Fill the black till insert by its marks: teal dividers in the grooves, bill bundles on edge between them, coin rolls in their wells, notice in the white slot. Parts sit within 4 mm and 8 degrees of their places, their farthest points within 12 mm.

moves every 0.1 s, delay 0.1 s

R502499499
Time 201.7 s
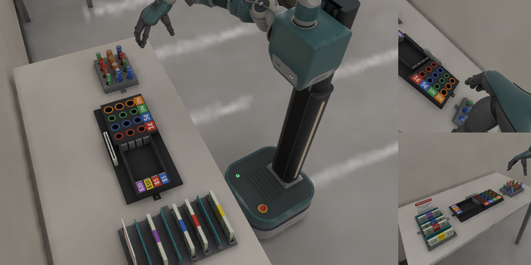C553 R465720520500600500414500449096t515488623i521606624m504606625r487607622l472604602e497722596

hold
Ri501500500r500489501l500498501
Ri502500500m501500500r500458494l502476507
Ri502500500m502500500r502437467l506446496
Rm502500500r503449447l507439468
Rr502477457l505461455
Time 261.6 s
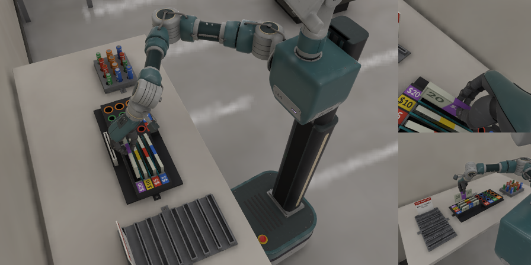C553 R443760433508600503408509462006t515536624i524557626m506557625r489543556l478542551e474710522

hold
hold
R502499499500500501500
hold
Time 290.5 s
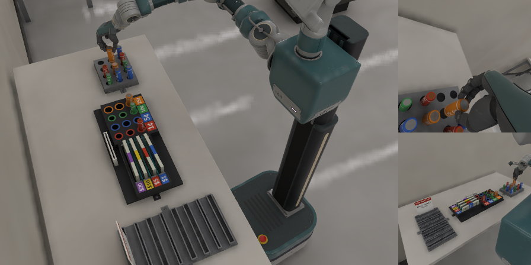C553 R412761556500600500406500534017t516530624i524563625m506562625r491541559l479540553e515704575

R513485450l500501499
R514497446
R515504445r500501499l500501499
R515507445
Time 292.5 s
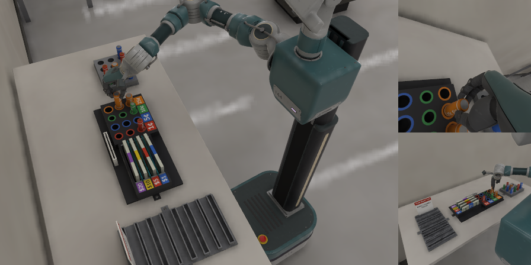C553 R425772500501600500406501533017t516530624i524563625m506562625r490542556l478542551e497718560

R502510499
hold
R501500500
hold
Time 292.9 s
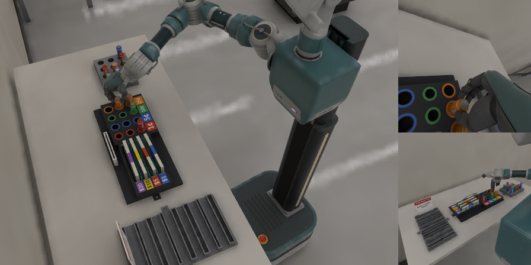C553 R425776500501600500406501533017t516530624i524563625m506562625r490542556l478542551e497718560

hold
R502500500t500510498i499496499m500494498r500501500
Rt500503499i500499499m500498499
Rt500499500i500501500m500501500r500499500
R501498500i500501500m500502500r500499500
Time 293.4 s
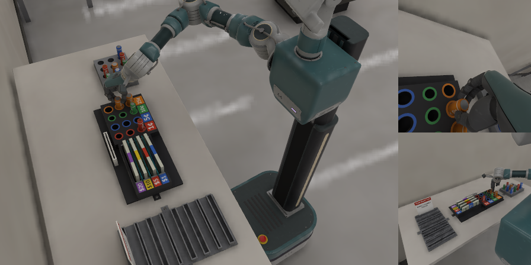C553 R425776500500600500406500533019t515529624i524564625m506563625r490543556l478542551e497718560

R501488500t500499500i500502500m500502500
R500477502t500498500i500503500m500502500
R494471516t500497500i500503500m500503500
R487474532m500504500r500500502l500499501
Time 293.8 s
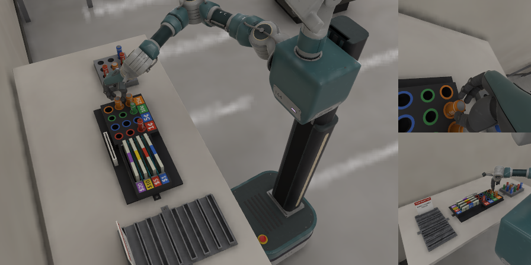C553 R425772501500600500406500533022t515528624i524566625m506565625r490542556l478542551e497717561

R482482545r500500504l500498504
R480490549i500501500r500499503l501497504
R479496550500500501500r500499506l501499505
R479498550
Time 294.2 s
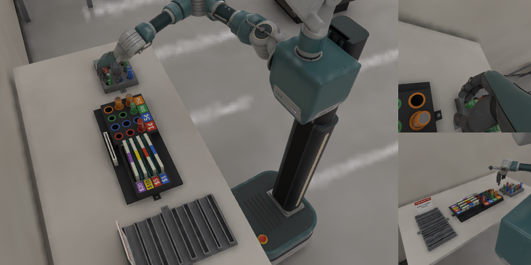C553 R417764520501600500406501533028t515525624i524568625m506569625r490541560l478539555e504712568

R480501550r500500504l500500503
R481504547
R486511536r500500502l500500502
R492515522
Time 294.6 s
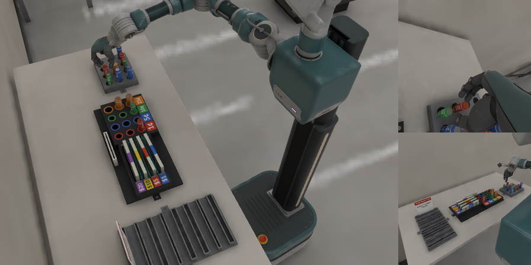C553 R409765538500600499406501533028t515525624i524568625m506569625r490541564l478539558e506710570

R497511509l501500501
hold
hold
R502499500
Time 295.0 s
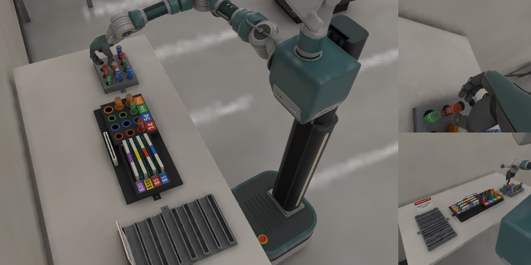C553 R407770543500600499406500533028t515525624i524568625m506569625r490541566l479539559e506710570

hold
hold
R502507500t500505500i500497500m500495500
R502514500
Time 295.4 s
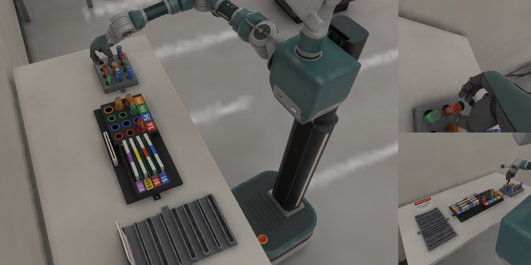C553 R407770544500600499406500533028t515525624i524568625m506569625r490541566l479539559e507710570

R501515499i500497500m500495500
R501510499t500504500i500497500m500495500
R502505499t499504500i500497500m500495500
R502502500i500496500m500495500
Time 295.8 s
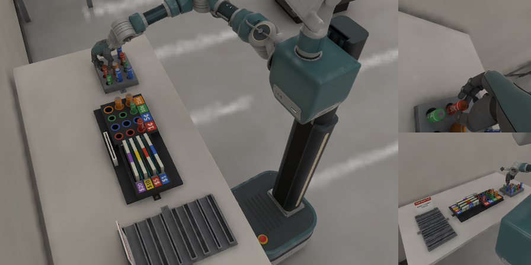C553 R407776544500600500406500533017t516531624i524564625m506562625r490541566l479539559e506711569

Rt500499500m500497500
Rt500499500i500496501m500500499
Rt500502499i499501500m500499499
Rt501509498i499499499m500497499r500500499l500500499
